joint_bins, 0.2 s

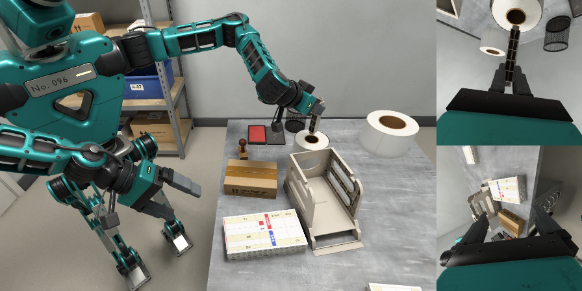R joints 119 10 -133 108 43 -18 -5, 471 74 182, 41 58 -71, -40 -58 -71, 94. L joints 99 65 -109 95 -138 99 -70, 486 539 223, 14 80 -58, -98 18 0, 20. Torso joints 153. Camera 787 -33 613, -62 44 -65, 63 77 -8

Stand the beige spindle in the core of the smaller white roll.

128 128 128 128 128 128 128 255 127 127 128 127 128 127 129 1 128
